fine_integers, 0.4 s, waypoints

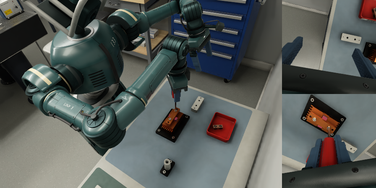R 388 58 165, 0 -1 -100, -72 70 -1, 24. L 400 276 176, 32 0 -95, 1 -100 0, 102. Base. Camera 622 -361 704, -48 49 -73, 80 58 -13
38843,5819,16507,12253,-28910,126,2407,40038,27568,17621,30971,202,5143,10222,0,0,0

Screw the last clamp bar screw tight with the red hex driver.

38900,5780,15931,12902,-28625,121,17,40031,27576,17619,30971,203,5144,10222,0,1,0
